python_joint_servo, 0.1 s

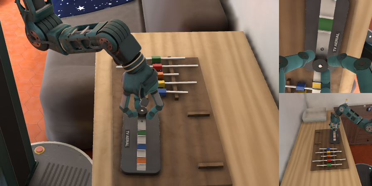R joints 24 10 108 8 -78 168, 459 -155 126, 0 0 -100, -98 20 0, 28, tips 0 -31 152, 12 7 147, -19 11 152. Torso joints 814. Camera 596 -924 916, -13 72 -68, 98 20 2
arm.servo_j([0.424, 0.167, 1.880, 0.144, -1.361, 2.940])
arm.gripper.move(0.028)
arm.move_thumb(0.000, -0.031, 0.152)
arm.move_index(0.012, 0.007, 0.147)
arm.move_middle(-0.019, 0.011, 0.152)
torso.move(0.814)

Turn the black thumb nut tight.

arm.servo_j([0.424, 0.168, 1.881, 0.141, -1.360, 2.942])
arm.gripper.move(0.045)
arm.move_thumb(0.000, -0.032, 0.152)
arm.move_index(0.025, 0.015, 0.151)
arm.move_middle(-0.028, 0.016, 0.152)
